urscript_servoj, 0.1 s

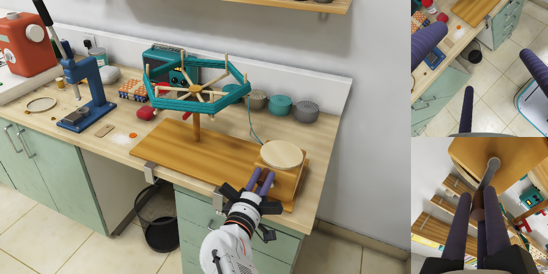R joints 103 67 42 100 -59 54 40, 769 -434 912, 100 0 -1, -1 0 -100, 24. L joints 98 86 110 140 75 70 2, 501 200 1125, 62 -47 -63, -62 -79 -2, 116. Torso joints 676. Camera 226 -543 1452, 71 36 -61, 45 -89 0
servoj([1.7911, 1.1617, 0.7406, 1.7465, -1.0286, 0.9497, 0.6950]) # right
rq_move(203) # right
servoj([1.7137, 1.5053, 1.9218, 2.4472, 1.3092, 1.2155, 0.0336]) # left
rq_move(0) # left
set_torso([0.676])

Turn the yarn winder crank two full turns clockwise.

servoj([1.7973, 1.1981, 0.7328, 1.6981, -1.0951, 0.8911, 0.7859]) # right
rq_move(212) # right
servoj([1.7133, 1.5037, 1.9212, 2.4470, 1.3070, 1.2161, 0.0350]) # left
